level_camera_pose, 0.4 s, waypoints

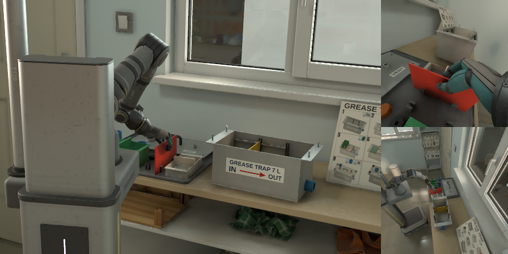R -71 605 1825, 26 82 51, 91 -4 -41, 0, tips 13 32 104, 18 45 105, 3 44 106. Base. Camera 692, 1 28 96, 100 -3 0
R482651706526582551591496459000t500500500i500500500m500500500 B500500500

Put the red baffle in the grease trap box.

R484631706526582551592495461000t500507498i500497499m500495498
